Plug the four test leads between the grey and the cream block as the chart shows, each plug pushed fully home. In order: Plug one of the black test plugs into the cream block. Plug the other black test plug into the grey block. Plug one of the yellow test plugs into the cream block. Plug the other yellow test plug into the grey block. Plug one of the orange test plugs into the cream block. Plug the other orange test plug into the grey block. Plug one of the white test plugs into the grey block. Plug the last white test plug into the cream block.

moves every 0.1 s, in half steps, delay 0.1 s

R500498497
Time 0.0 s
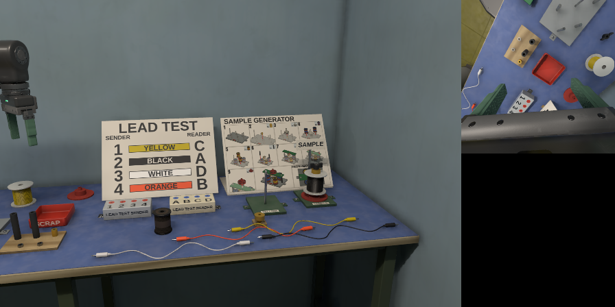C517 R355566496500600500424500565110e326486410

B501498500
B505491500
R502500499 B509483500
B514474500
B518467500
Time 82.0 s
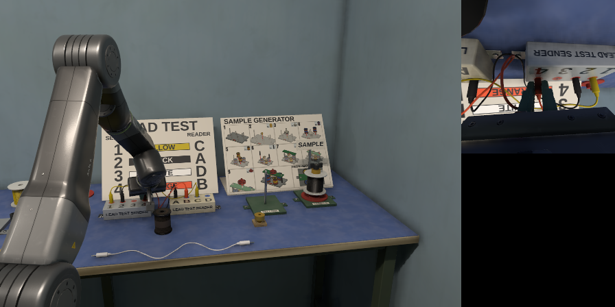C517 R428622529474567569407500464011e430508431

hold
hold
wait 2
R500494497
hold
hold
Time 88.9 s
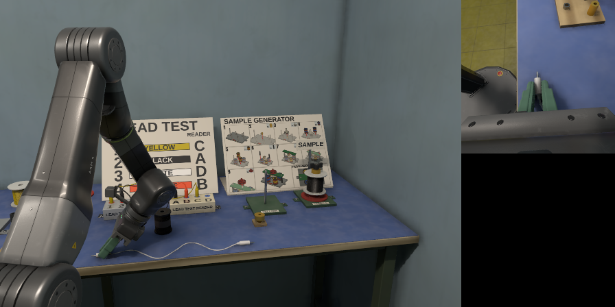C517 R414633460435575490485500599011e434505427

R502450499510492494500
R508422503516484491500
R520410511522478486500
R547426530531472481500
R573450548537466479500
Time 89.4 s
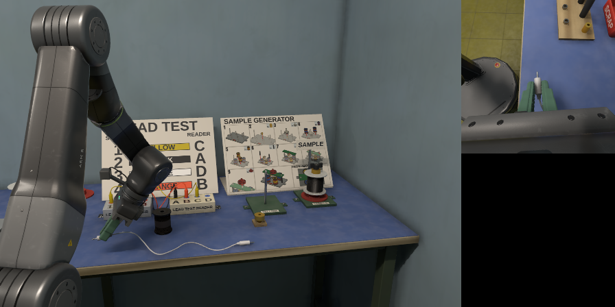C517 R416618461442581493474490596011e430496412

R589470561539464477500
R595482564540464476500
R595486564540466476500
R594486567540466476500
R589486566541464478500
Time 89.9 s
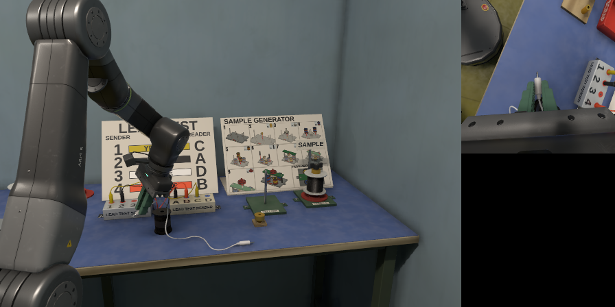C517 R440609477460591508440467573011e434494408

R580486566541464478500
R558486564542464475500
R534488561542464475500
R504490557542464475500
R477490556541464478500
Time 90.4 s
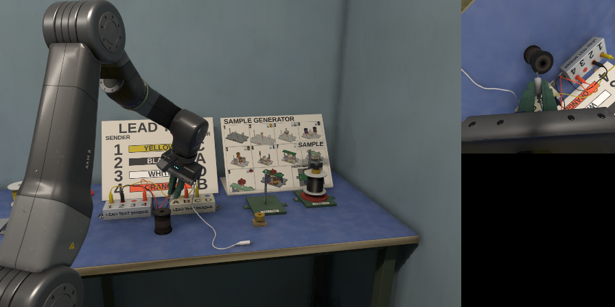C517 R458606496474591533413463533011e438496410

R448490553541464478500
R424492550541464478500
R403494547541464478500
R392496546540466479500
R396506548536468480500
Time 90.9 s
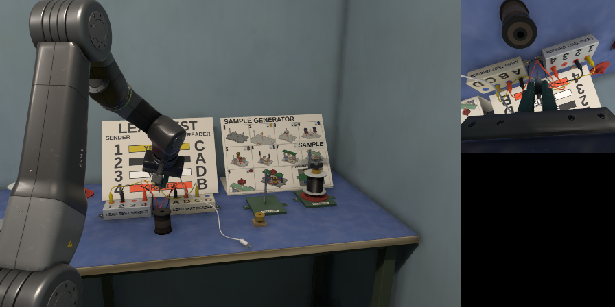C517 R443604511477578558403481488011e431495411

R409518547531474484500
R433534545521482490500
R455544539512490495500
R474544531506494498500
R487536522
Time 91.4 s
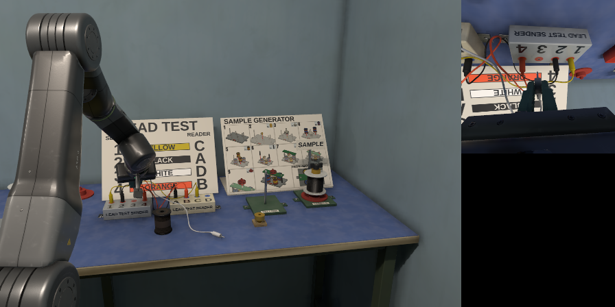C517 R421610524474566570406499465011e425501421

R494518511
hold
R500498497
hold
R500500497
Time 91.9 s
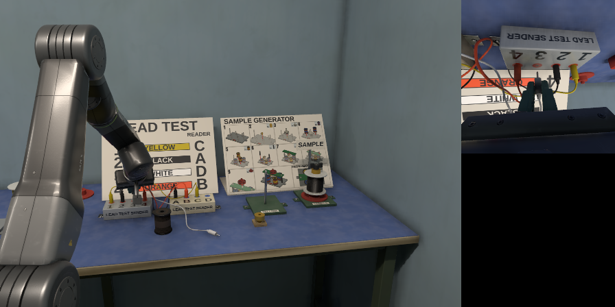C517 R419615527473566570407500464011e425504426

R499506496
R499512496
R500514497499500498500
R500514497
R500516497
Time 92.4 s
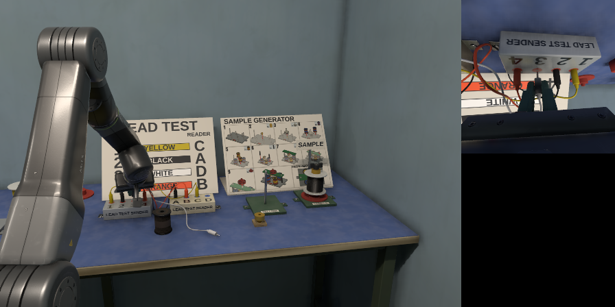C517 R419618527473566570407500464011e425505427

R500518497497500500500
R500524497
R500524497
R500524497
R500514497
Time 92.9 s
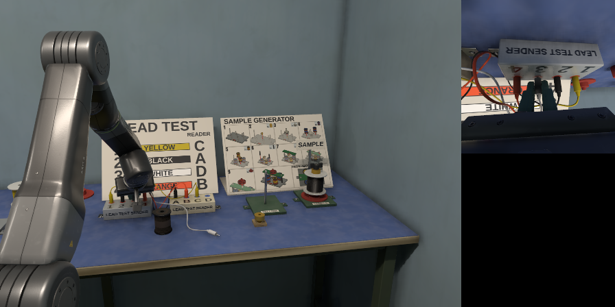C517 R419622527474567570407500464011e426507430

R502504496497500500500
R502496496500500500500
R502494496
hold
hold
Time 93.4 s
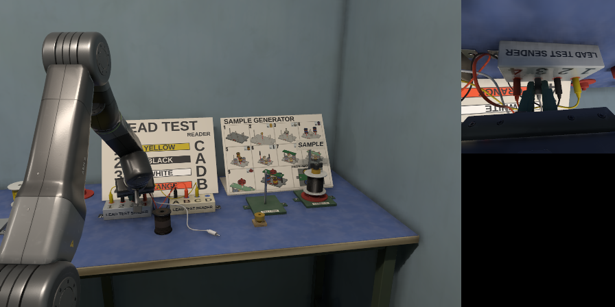C517 R419622527473566570407500464011e426507430

R500494497500502500512
hold
hold
hold
hold
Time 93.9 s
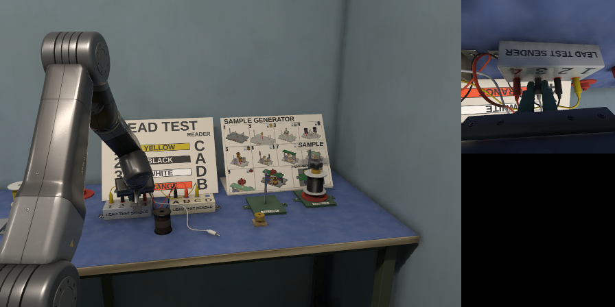C517 R419622527474567570406500465019e425507429

hold
R504492489
R509478474
R520462456497498497500
R534450442492494494500
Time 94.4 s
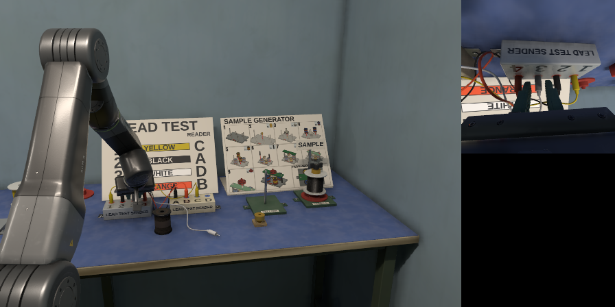C517 R420619525474566570406500465023e426505427

R544454441483490486515
R556470452475486477500
R562482462470482471521
R568488465464482468500
R573490469462482465500
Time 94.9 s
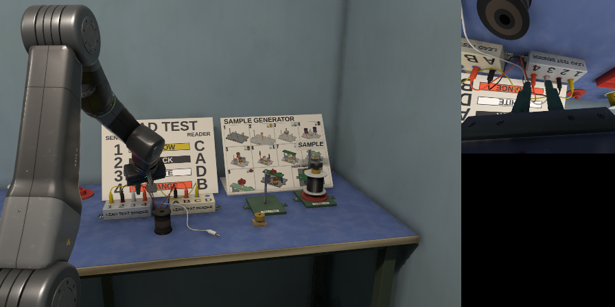C517 R433609511479582554412508454033e427497414

R575494467460480463500
R576498466460480463500
R576502466462480465500
R578506465462480465500
R581510465462480465500
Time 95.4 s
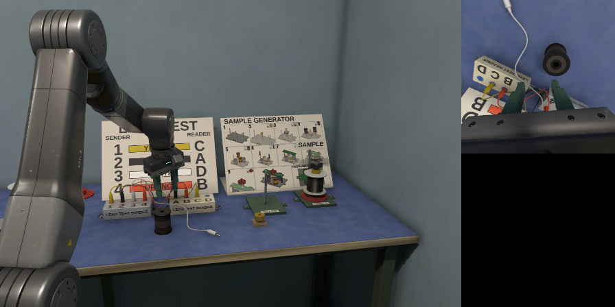C517 R453608502502598518426514434044e428499418

R581514465462478465500
R581518465462478465500
R578518465462480465500
R572516470464482468500
R562514473471484472500
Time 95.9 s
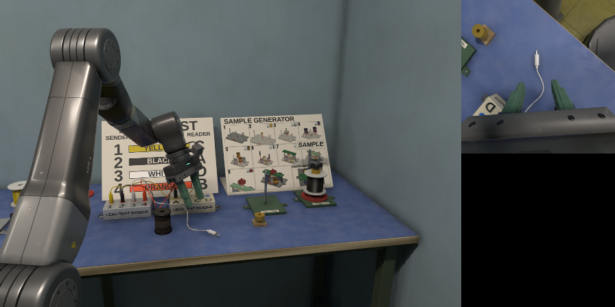C517 R476612493534593486445507417044e431507428

R546510479479488479500
R529506485485492486500
R515504493493496492500
R505500496
R500498497
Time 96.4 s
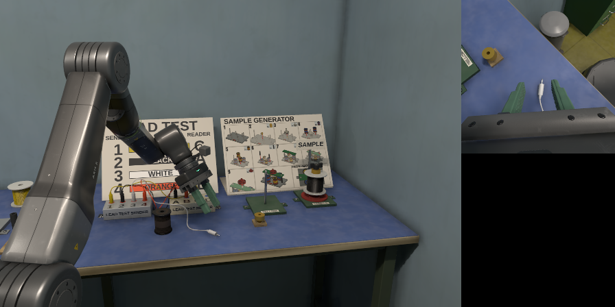C517 R487615489551582474455500411044e433512434

hold
R499502498500502500488
R499512498500510500500
R497524497500520500478
R496536495499526498500
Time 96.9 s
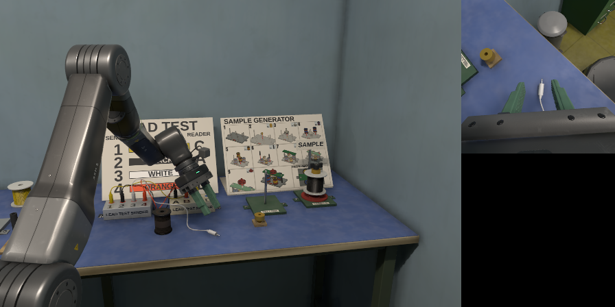C517 R486617489550582471450500414043e433513436

R496544495497526497500
R499550496495516494500
R502550496492506491500
R500542497494502490500
R502532496496500493500
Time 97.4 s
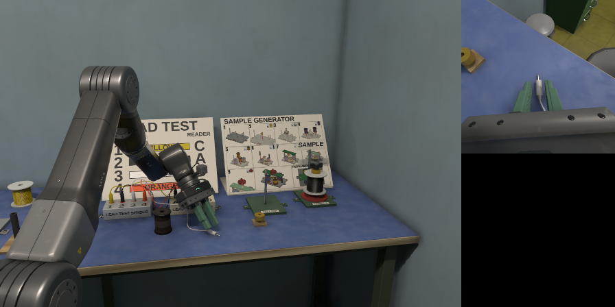C517 R486630488549577460437500422022e434524445

R502516496
R500504497
R500500497500500500478
hold
hold
hold
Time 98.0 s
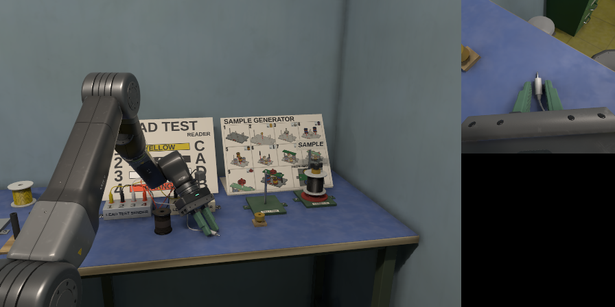C517 R486633488551576459437500422022e434527448

hold
hold
hold
hold
R500478500505502503500
R498454501512506508500
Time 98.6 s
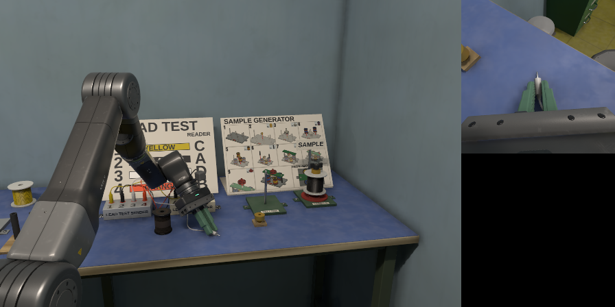C517 R486633488551576459437500422011e434527448

R495436510525510513500
R494434521534514518500
R493452532542518524500
R493476541545518527500
R492486546545518527500
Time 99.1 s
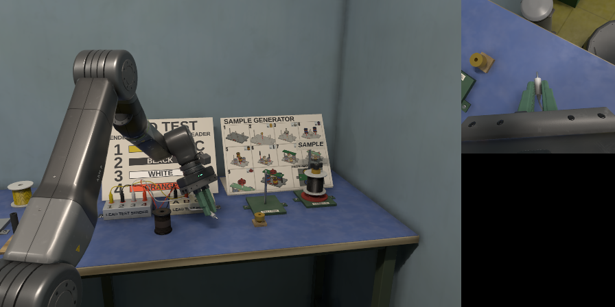C517 R485620492538588473430508429011e436514437

R492488549546518526500
R494488548548520528500
R494486548548520528500
R494484548548518528500
R494482548548518528500
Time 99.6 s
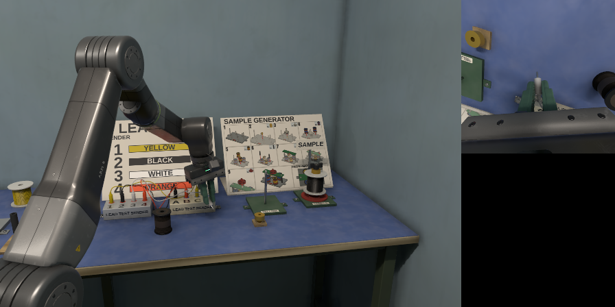C517 R483617507509599515414515452011e441509429

R495482546546520526500
R496482548546520526500
R496480548548518528500
R495482549546516526500
R494496555540516521500
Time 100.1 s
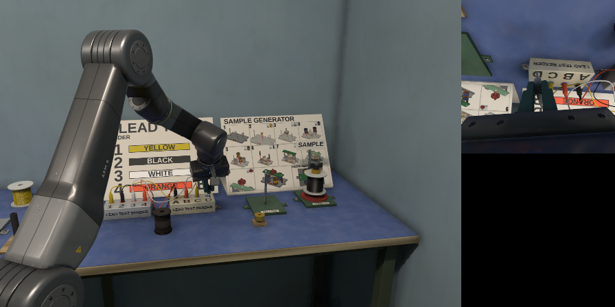C517 R482612521492582556404508475011e447507425

R493512562530512516500
R493522553518506511500
R492524536
R494514518
hold
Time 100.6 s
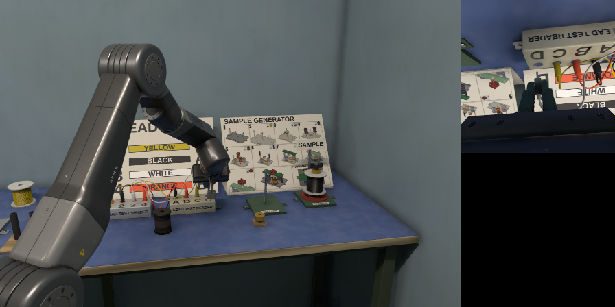C517 R480615536488566574401500485011e451513431

hold
hold
R496508498503500500500
R496516498
R499516498
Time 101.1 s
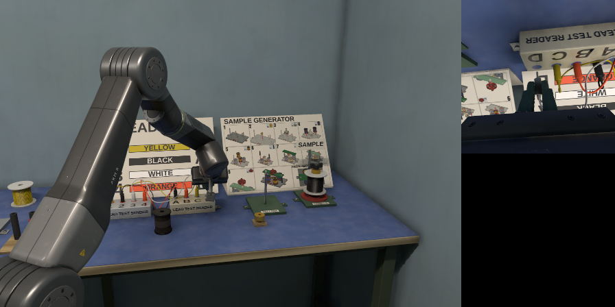C517 R480617537488565575401500485011e451514432

R499514498
R499516498498500501500
R497520497
R497524497497500500500
R497524497
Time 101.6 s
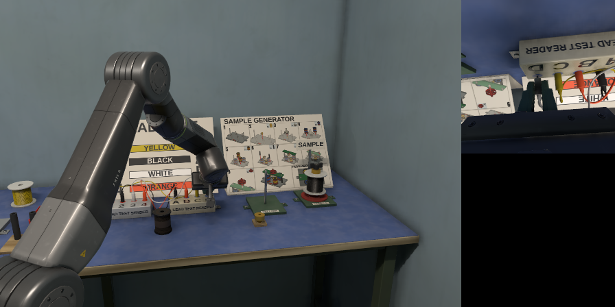C517 R480621537488565575401500485011e453516434

R497524497494500500500
hold
R499506496497498500500
R499496496500498500500
hold
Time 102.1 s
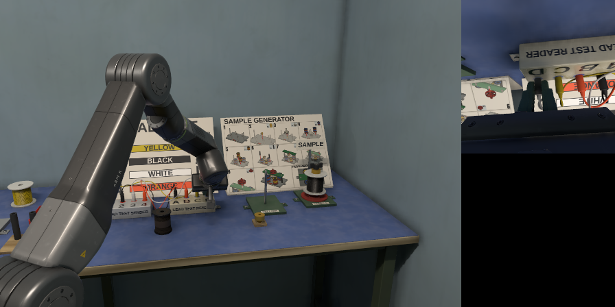C517 R480622537488565575401500484011e453517435

R499494496500500500500
hold
hold
R499494496500500500512
hold
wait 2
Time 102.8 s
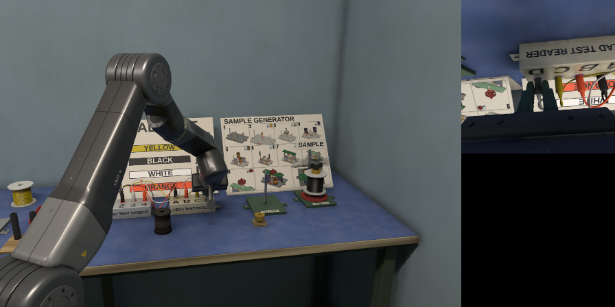C517 R479622537488565575401500485023e453517434

R501492492
R505480478
R506464458
R507450441
R501440431
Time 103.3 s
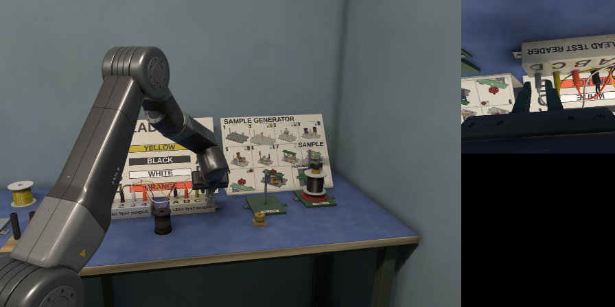C517 R480617532488565575401500485023e453513430

R489434425498500501500
R460440432496500501514
R429452448493500498500
R408462461493500498525
R400466467493500498500
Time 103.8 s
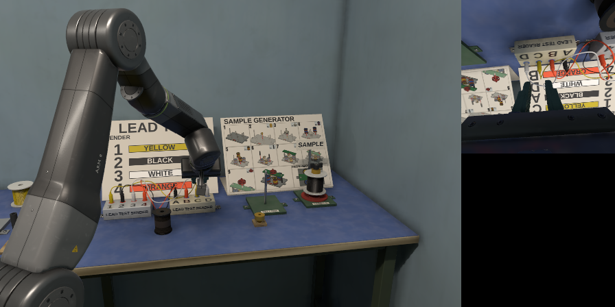C517 R472602514489567574401500485029e444498412

R406470470493500498508
R415472475494500500500
R432478479494498500504
R452484484
R472490489497500500500
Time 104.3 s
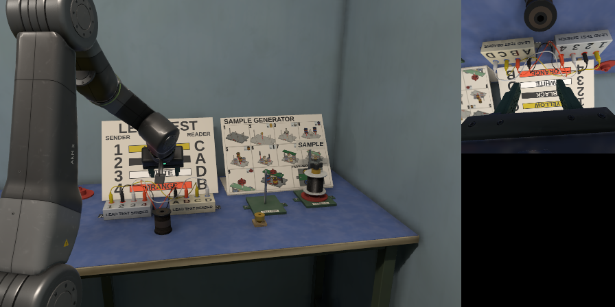C517 R448594507489571570401500485060e430490400

R489494496
hold
hold
hold
hold
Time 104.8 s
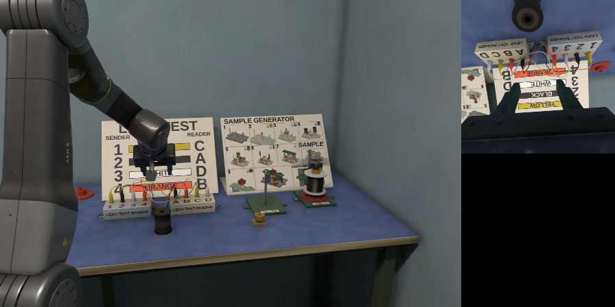C517 R444593506489572569401500485060e428489398

hold
hold
hold
hold
hold
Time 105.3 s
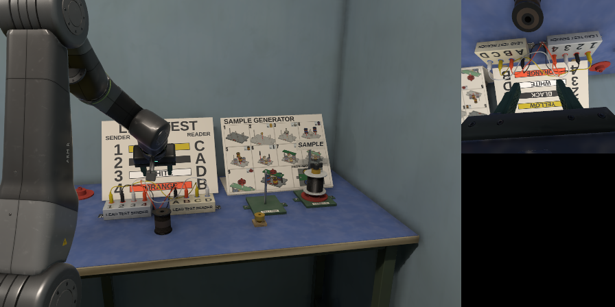C517 R444593506489572569401500485060e428489398

done
